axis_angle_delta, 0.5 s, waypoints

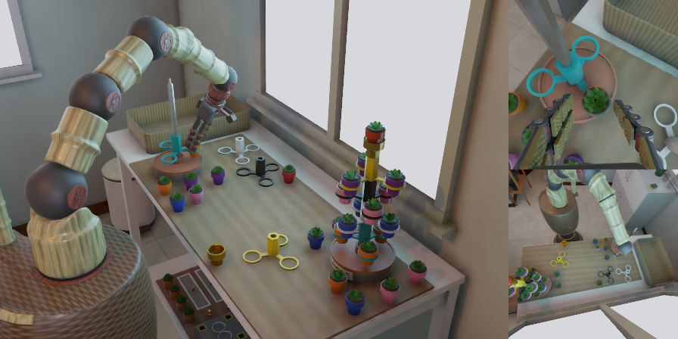R 725 253 132, -9 43 -90, 98 21 0, 63. Base. Camera -475 -963 992, 68 54 -50, 62 -79 -2

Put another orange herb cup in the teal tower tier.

position: -8.4 -16.1 2.5; rotation: -0.01 0.02 -1.00 16.2; gripper: 6.7
base: 0.0 0.0 0.0
